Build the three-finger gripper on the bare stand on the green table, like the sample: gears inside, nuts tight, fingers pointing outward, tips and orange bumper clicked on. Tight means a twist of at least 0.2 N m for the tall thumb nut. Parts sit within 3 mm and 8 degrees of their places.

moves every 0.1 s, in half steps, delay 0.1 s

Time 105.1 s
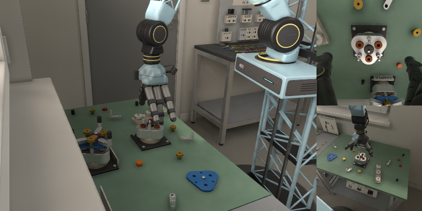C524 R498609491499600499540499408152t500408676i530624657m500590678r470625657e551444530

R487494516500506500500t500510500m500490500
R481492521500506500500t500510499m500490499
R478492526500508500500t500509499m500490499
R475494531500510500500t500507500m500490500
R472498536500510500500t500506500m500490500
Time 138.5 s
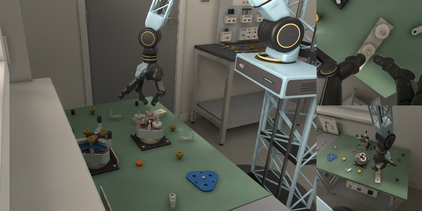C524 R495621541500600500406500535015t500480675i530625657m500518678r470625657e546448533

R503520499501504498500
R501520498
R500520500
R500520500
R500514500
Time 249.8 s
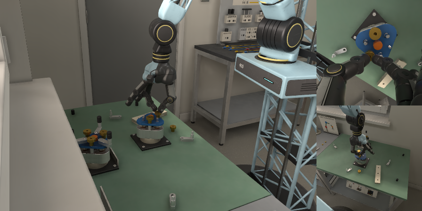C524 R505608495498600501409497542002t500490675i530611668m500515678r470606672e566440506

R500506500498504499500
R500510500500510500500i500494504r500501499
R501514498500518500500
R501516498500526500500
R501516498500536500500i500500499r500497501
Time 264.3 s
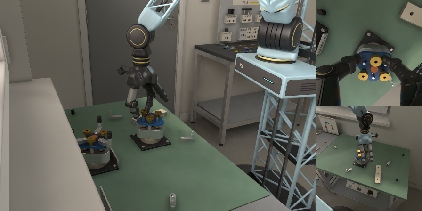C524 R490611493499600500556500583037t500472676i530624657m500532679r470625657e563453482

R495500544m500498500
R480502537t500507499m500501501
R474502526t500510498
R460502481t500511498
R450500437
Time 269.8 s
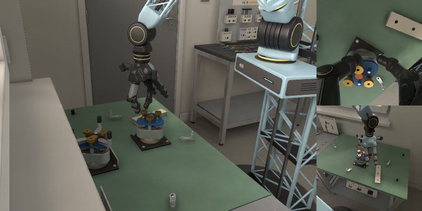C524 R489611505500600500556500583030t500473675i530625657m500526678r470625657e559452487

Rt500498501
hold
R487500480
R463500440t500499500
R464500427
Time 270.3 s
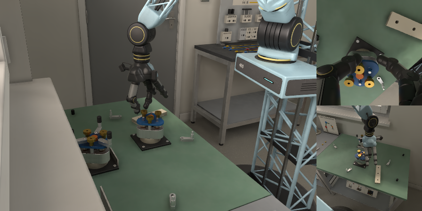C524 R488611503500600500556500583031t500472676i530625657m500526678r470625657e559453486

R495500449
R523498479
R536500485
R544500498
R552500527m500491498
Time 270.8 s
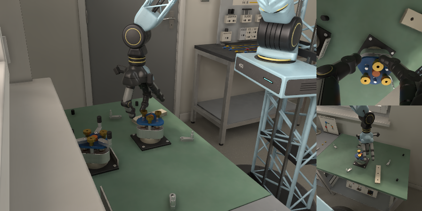C524 R486611493499600500556500583040t500471676i530625657m500535679r470625657e561455480

R536500552m500488498
R509500551m500495499
R487500539m500499500
R477502535t500509498m500501500
R467502507t500511498
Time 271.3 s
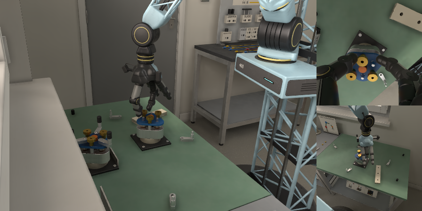C524 R491611501499600499556501583039t500463677i530625657m500525678r470625657e562451486

R453500455t500510498
R462500430t500503499
R494500446t500499500
R521498475
R534500484m500499500
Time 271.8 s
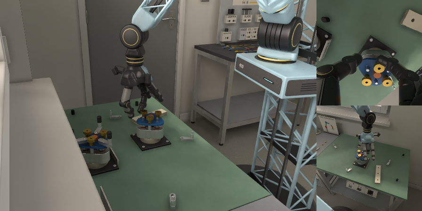C524 R484611493500600500556500583031t500473675i530625657m500528678r470625657e560456481

R546502499
R556500527m500492499
R537500550m500488498
R508500550m500495499
R487500539m500499500
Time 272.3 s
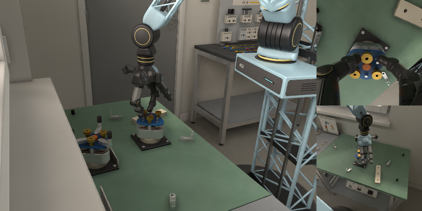C524 R493611497499600500556501583035t500468676i530625657m500527678r470625657e563451484

R479502536t500509499m500501500
R468502508t500511498m500502500
R453500455t500510498
R460500429t500503499
R494500446t500499500
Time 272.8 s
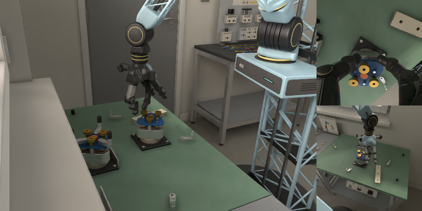C524 R486611499500600499557501582030t500473676i530625657m500526678r470625657e559454484

R522500476
R536500485
R544500498m500496499
R551500528m500490498
R536500552m500488498
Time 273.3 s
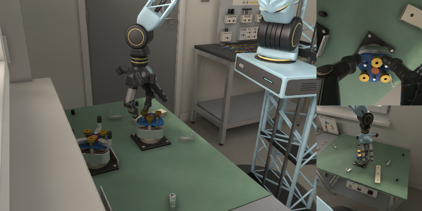C524 R489611493500600500556500583040t500472675i530625657m500535679r470625657e563454481

R508500550m500495499
R487500539m500499500
R477502535t500509498m500502500
R468502508t500511498
R452500457t500510498
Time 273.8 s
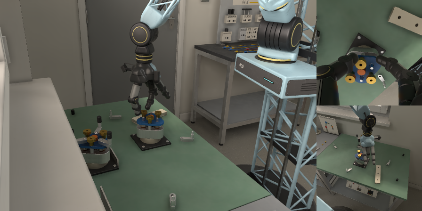C524 R490611503499600500556501583036t500466677i530625657m500525678r470625657e561451487

R460500429t500503500
R494502446t500499500
R524500475
R536498485m500499500
R546500499
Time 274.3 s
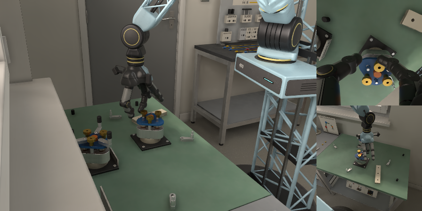C524 R484611494499600500556500583032t500473675i530625657m500528678r470625657e560455481

R554500528m500492499
R537500550m500489498
R509500549m500495499
R487500539m500499500
R475502539t500509499
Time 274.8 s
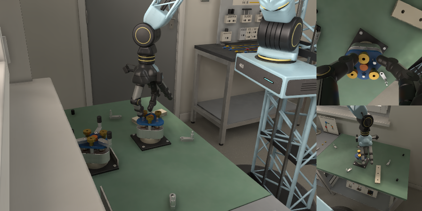C524 R493611499499600499556501583038t500464677i530625657m500525678r470625657e563451486

R465502510t500511498m500501500
R452500457t500510498m500501500
R461500427t500503499
R494500446t500499500
R524498475
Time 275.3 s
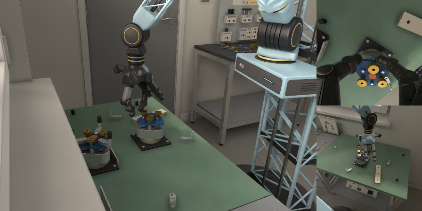C524 R484612495500600500556500583029t500474675i530625657m500526678r470625657e559455482

R536500485
R548500500
R565500525
R549500542m500495499
R510500547
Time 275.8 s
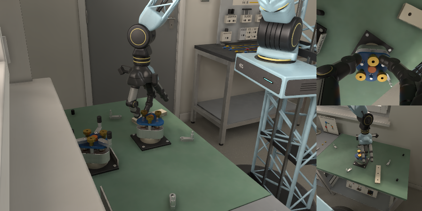C524 R491611495499600500555500583034t500472675i530625657m500529678r470625657e563452483

R484502542m500499500
R475502539t500508499
R465500510t500511498e482520488
R451500458t500511498
R462500430t500504499
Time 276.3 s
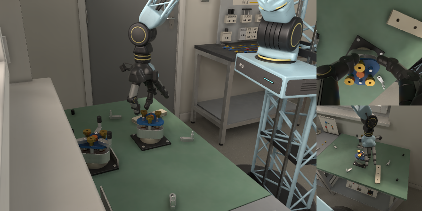C524 R488611503500600499556501583034t500469676i530625657m500527678r470625657e560452486

R495502445t500499500
R524498475
R533500486
R548502500
R564500527
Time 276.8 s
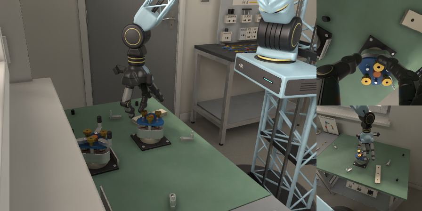C524 R484611494498600500556501583031t500472675i530625657m500526678r470625657e561455480

R560500539
R515498543
R487502539
R476502537t500508499
R479502532t500511498
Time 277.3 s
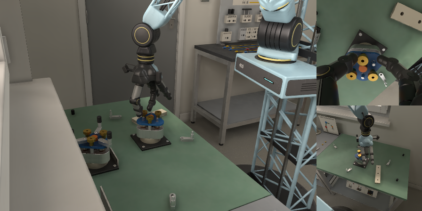C524 R492611500499600499556501583040t500463677i530625657m500527678r470625657e562451485

R488500518t500511498
Rt500504499
R501500498t500499500
hold
hold
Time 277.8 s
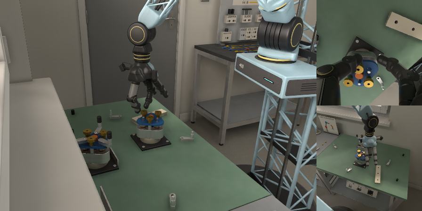C524 R489611505500600500556500583030t500473675i530625657m500527678r470625657e560452487

R473498461
R454498427
R474502430
R511502462
R530498486
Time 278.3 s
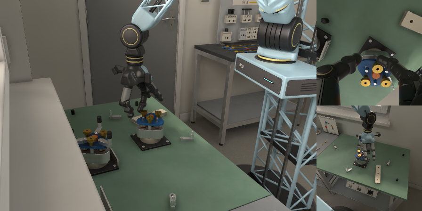C524 R483612494500600500556500583032t500472676i530625657m500527678r470625657e560456481

R541500488
R556500513
R569500537m500503500
R546498539m500502500
R499500538m500501500
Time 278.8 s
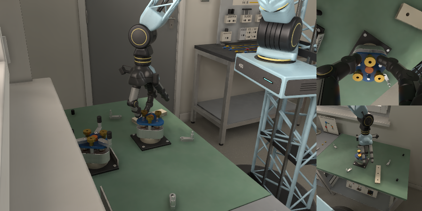C524 R492611497499600500555501583032t500471676i530625657m500526678r470625657e563452483

R480502537t500507499
R472500532t500510498
R459500486t500511498
R452500438
R476502434t500501500m500499500
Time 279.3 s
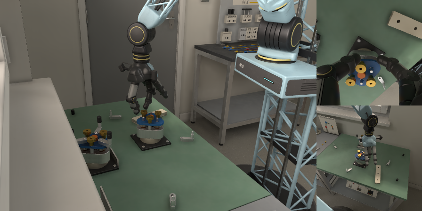C524 R487611502500600499556501583032t500471676i530625657m500527678r470625657e559453485

R509500461t500498500
R530498484m500499500
R538498486
R543494499501502496500
R547488512503502492500m500499499
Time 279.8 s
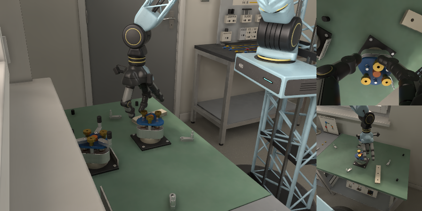C524 R485611494498600501556501583032t500472676i530625657m500527679r470625657e561454481

R528484509m500494498
R506486509
R498490506m500499500
hold
R501500503
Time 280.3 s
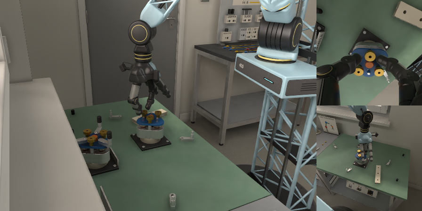C524 R491608495501600502556498583031t500471676i530625657m500526677r470625657e565452481

hold
hold
hold
R500494500500462500500t500503500m500497500
R501490498500422500500t500504500m500496500
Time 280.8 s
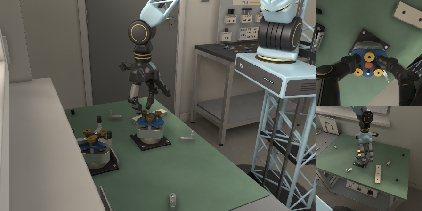C524 R491608496501600502556498583032t500471676i530625657m500526678r470625657e565452481

R502490501500404500500m500496500
R502496501500404500500t500504500m500496500
R500500500500404500500t500501500
R502500501500404500500t500505498i500496504m500491497r500498502
R503500499499406502500t500502500i500501500m500499500r500500499
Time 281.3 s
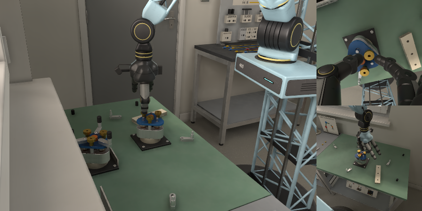C524 R491607496500600503480497598022t500476675i530625657m500521678r470625657e563447492

R503500499500406500500t500503500i500499501m500496499r500499500
R502500501500404500500t500506498i500497503m500491497r500497502
R500498500498410499500t500498501i500501499m500502501r500503497
R501502503498444499500t500499501m500505502r500505496
R499508502500480500500r500505496
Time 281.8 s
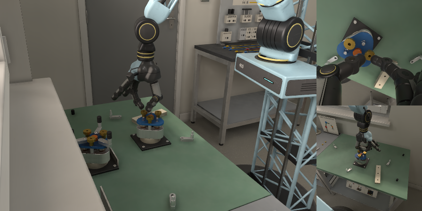C524 R492607495498600501413497549009t500480674i530621660m500513675r470617663e560444504

Rt500499501r500505496
Rr500504496
R502500501
Rr500503497
Rr500505496
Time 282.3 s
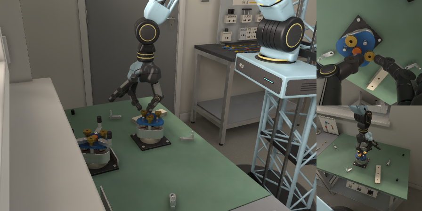C524 R491608496497600501409497541019t500478676i530625657m500520678r470622660e559444505

Rr500503497
Rt500504500m500497500
Rt500505500m500495500r500501499
Rt500505500m500495500
Rt500505500m500495500
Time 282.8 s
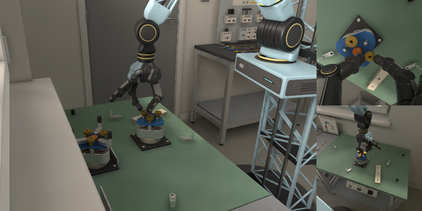C524 R492608495498600501409497541014t500480676i530625657m500517678r470624657e559444505

Rt500505500m500499500
Rt500505500
Rt500505500
Rt500505500
Rt500505498i500499501m500491497r500499501
Rt500514493i500496504m500475489r500494505
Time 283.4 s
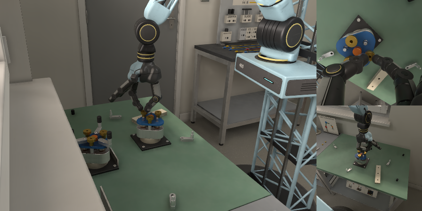C524 R492608495498600501409497541005t500488676i530625657m500516679r470625657e559444505

Rt500522487i500493506m500462478r500493506
Rt500524486i500491507m500458475r500493506
Ri500490507r500492506
Ri500494505r500492506
Ri500498502r500492506
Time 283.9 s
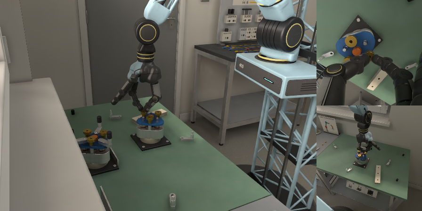C524 R491608496497600501409497541002t500490675i530611668m500515678r470617664e559444505

Rr500492505
Ri500499500r500492505
R500502500498502499500
R500508500498506499500i500501499r500493504
R500512500500512500500
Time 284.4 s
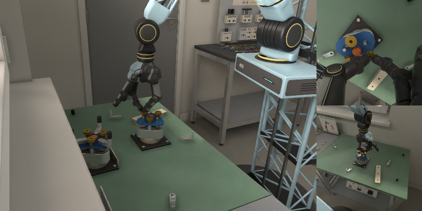C524 R491608496497600501409497542002t500490675i530604673m500515678r470605672e559444506

R500514500500520500500
R500516500500530500500
R500516500501540498500r500498501
R501516498501538498500
R501516498500530500500
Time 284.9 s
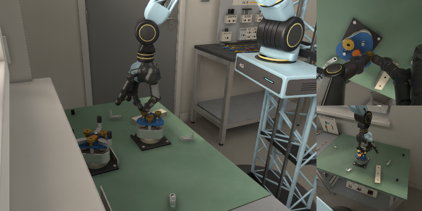C524 R491608496497600501419497559002t500489675i530603673m500515678r470600675e559445502

R502514501500522500500
R502514501500518500500
R502514501499518497500
R502514501499518497500
R500500500500494500500
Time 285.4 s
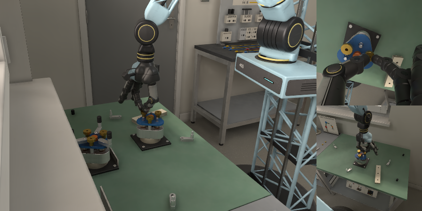C524 R491608495498600502432497573002t500489675i530603673m500515678r470599675e560445500

hold
hold
hold
hold
R500500500500500500500t500522487m500462477r500501499
R502500501t500510494i500508495m500476488r500511494
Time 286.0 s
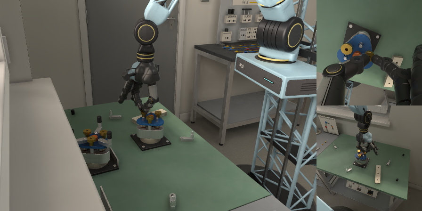C524 R491608495498600502430497572002t500489675i530603673m500515678r470598675e560445500

Rt500495499i500515489m500496497r500516490
R502496501t500489501i500522483m500505500r500516490
R503492499t500488501i500517486m500507500r500514490
R501488498m500508501r500512490
Rt500496500i500505496m500503500
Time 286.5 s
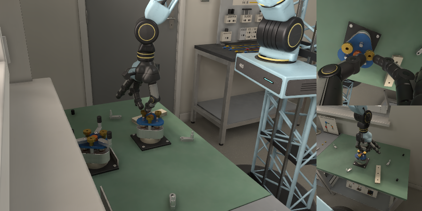C524 R492607495497600502430497572016t500480675i530621661m500519678r470619662e561445500

Rt500499500i500505496
Rm500499500r500503497
Ri500501499
Ri500501499r500503497
R500506500
R500512500i500502498r500503497
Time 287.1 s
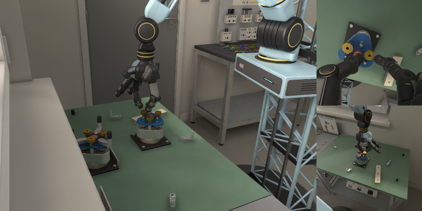C524 R491607495498600502430497572020t500477676i530623659m500520678r470619662e562444500

Rr500503497
Rr500503497
R502500501r500503497
Ri500503497
Rt500501500i500502498m500498500r500508493
